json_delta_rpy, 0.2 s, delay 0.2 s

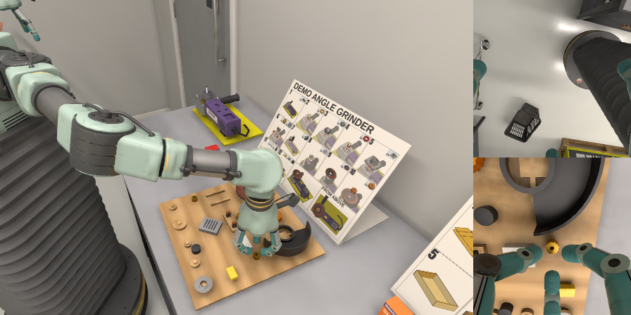R -9 -784 54, 0 0 -100, -97 -24 0, 25, tips 0 -21 147, 18 10 147, -18 10 146. L 391 226 338, 0 0 -100, 0 -100 0, 142, tips 0 82 147, 71 -41 147, -71 -41 147. Base. Camera -449 -882 663, 75 25 -61, 32 -95 0

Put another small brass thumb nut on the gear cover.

{"right": {"grip": 0.17}}
